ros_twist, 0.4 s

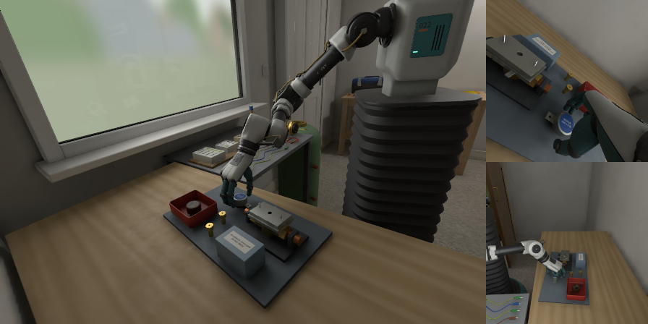R 412 -533 37, -1 0 -100, 87 -49 -1, 58, tips 15 10 124, 23 83 125, 7 83 126, -10 40 66, -21 40 59. Base. Camera 962 -325 412, -87 -30 -40, -29 95 -8

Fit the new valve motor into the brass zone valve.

twist: {linear: {x: 0.000, y: 0.000, z: 0.000}, angular: {x: 0.00, y: 0.00, z: 0.00}}
gripper: {position: 0.045}
thumb: {thumb_x: 0.000, thumb_y: 0.018, thumb_z: 0.000}
index: {index_x: 0.000, index_y: -0.019, index_z: 0.000}
middle: {middle_x: 0.000, middle_y: -0.019, middle_z: 0.000}
ring: {ring_x: 0.000, ring_y: 0.000, ring_z: 0.000}
little: {little_x: 0.000, little_y: 0.000, little_z: 0.000}
cmd_vel: {linear: {x: 0.000, y: 0.000}, angular: {z: 0.000}}
